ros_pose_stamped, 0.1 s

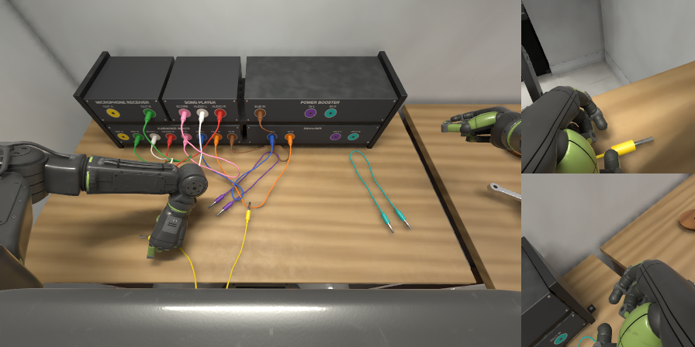R 462 -430 262, 54 52 -66, 56 -81 -18, 14, tips 17 26 106, 17 67 108, 6 43 74, -10 40 66, -22 39 59. L 257 287 27, 5 52 -85, 100 -10 0, 14, tips 17 -27 106, 17 -68 107, 6 -44 74, -10 -40 66, -21 -39 59. Base. Head 0 58. Camera 90 -1 638, 52 0 -85, 0 -100 0
right_pose: {position: {x: 0.4622, y: -0.4302, z: 0.2619}, orientation: {x: -0.881, y: -0.235, z: -0.361, w: 0.196}}
right_gripper: {position: 0.0140}
right_thumb: {thumb_x: 0.0170, thumb_y: 0.0263, thumb_z: 0.1065}
right_index: {index_x: 0.0172, index_y: 0.0673, index_z: 0.1077}
right_middle: {middle_x: 0.0062, middle_y: 0.0434, middle_z: 0.0740}
right_ring: {ring_x: -0.0099, ring_y: 0.0405, ring_z: 0.0662}
right_little: {little_x: -0.0215, little_y: 0.0389, little_z: 0.0593}
left_pose: {position: {x: 0.2567, y: 0.2866, z: 0.0275}, orientation: {x: -0.713, y: -0.646, z: -0.201, w: 0.184}}
left_gripper: {position: 0.0141}
left_thumb: {thumb_x: 0.0169, thumb_y: -0.0267, thumb_z: 0.1063}
left_index: {index_x: 0.0172, index_y: -0.0679, index_z: 0.1075}
left_middle: {middle_x: 0.0057, middle_y: -0.0438, middle_z: 0.0744}
left_ring: {ring_x: -0.0097, ring_y: -0.0399, ring_z: 0.0658}
left_little: {little_x: -0.0212, little_y: -0.0386, little_z: 0.0591}
base: {forward: 0.0000, left: 0.0000, turn_left: 0.000}
head: {pan: 0.002, tilt: 1.017}

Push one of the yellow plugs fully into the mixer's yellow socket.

right_pose: {position: {x: 0.4620, y: -0.4302, z: 0.2620}, orientation: {x: -0.881, y: -0.235, z: -0.361, w: 0.197}}
right_gripper: {position: 0.0142}
right_thumb: {thumb_x: 0.0170, thumb_y: 0.0266, thumb_z: 0.1067}
right_index: {index_x: 0.0175, index_y: 0.0671, index_z: 0.1078}
right_middle: {middle_x: 0.0062, middle_y: 0.0435, middle_z: 0.0741}
right_ring: {ring_x: -0.0099, ring_y: 0.0405, ring_z: 0.0664}
right_little: {little_x: -0.0213, little_y: 0.0395, little_z: 0.0596}
left_pose: {position: {x: 0.2575, y: 0.2896, z: 0.0249}, orientation: {x: -0.713, y: -0.646, z: -0.201, w: 0.185}}
left_gripper: {position: 0.0145}
left_thumb: {thumb_x: 0.0164, thumb_y: -0.0264, thumb_z: 0.1059}
left_index: {index_x: 0.0172, index_y: -0.0680, index_z: 0.1075}
left_middle: {middle_x: 0.0062, middle_y: -0.0439, middle_z: 0.0739}
left_ring: {ring_x: -0.0098, ring_y: -0.0398, ring_z: 0.0658}
left_little: {little_x: -0.0212, little_y: -0.0388, little_z: 0.0588}
